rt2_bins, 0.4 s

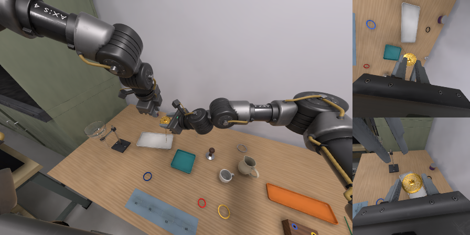R 545 129 320, 44 75 -48, 89 -34 29, 54. L 521 164 387, 37 -4 -93, 92 -10 38, 22. Head 9 41. Camera 134 13 712, 74 11 -66, 15 -99 0

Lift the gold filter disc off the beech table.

0 129 149 128 128 126 135 139 128 128 128 128 128 128 203 128 128
